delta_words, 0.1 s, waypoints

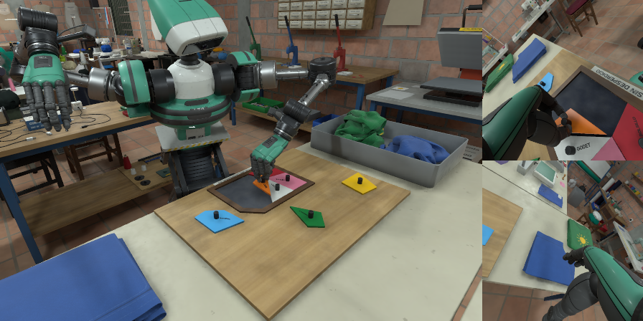R -406 197 650, 0 100 0, 38 0 -92, 96, tips 15 -12 123, 21 106 124, 4 106 125, -13 107 122, -28 104 102. L 51 448 784, -1 100 1, 88 0 48, 3, tips 15 -34 124, 16 -58 126, 7 -45 63, -10 -43 55, -22 -42 51. Camera 511, -1 44 90, 100 3 0

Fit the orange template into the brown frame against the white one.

R right 0 tipaway 0 L left 1 down 12 near 1 tipaway 0 close 3t501492498i501508497m500500500r500500500l500500500
